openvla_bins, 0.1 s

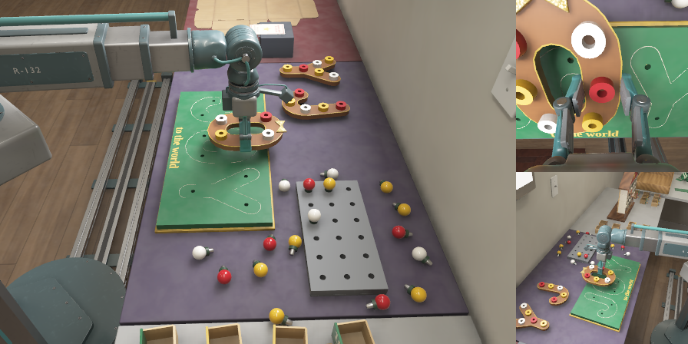R -30 -77 987, 0 73 68, 6 68 -73, 41. Base. Camera 1457, 0 -73 -69

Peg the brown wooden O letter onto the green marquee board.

118 131 130 128 129 128 84 128 128 128
